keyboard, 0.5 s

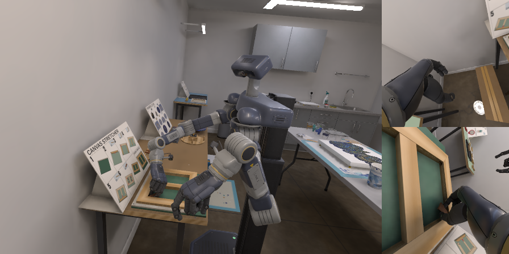R -117 601 798, -33 90 -28, 66 0 -75, 5, tips 15 33 125, 16 62 125, 7 44 65, -10 42 57, -22 41 52. L 40 414 484, -1 100 0, 95 1 32, 58, tips 15 -10 125, 23 -83 125, 7 -83 125, -10 -40 66, -22 -39 59. Base. Camera 626, 3 31 95, 100 -9 0

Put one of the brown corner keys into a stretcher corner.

R> r3 z2 thumb -1 -10 2 index -1 9 2
